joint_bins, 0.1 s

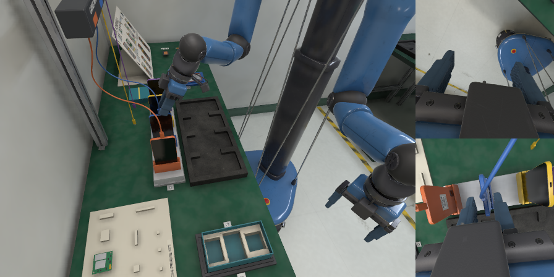R joints -21 8 109 -20 -97 40, 536 -119 229, 42 -20 -89, -42 -91 0, 29. L joints 43 3 111 0 -114 -43, 346 460 182, 0 0 -100, 0 -100 0, 94. Torso joints 806. Base. Camera 778 426 713, -42 -53 -73, -80 60 3

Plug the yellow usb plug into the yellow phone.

128 124 138 128 123 127 80 128 128 128 128 128 128 255 128 128 128 128
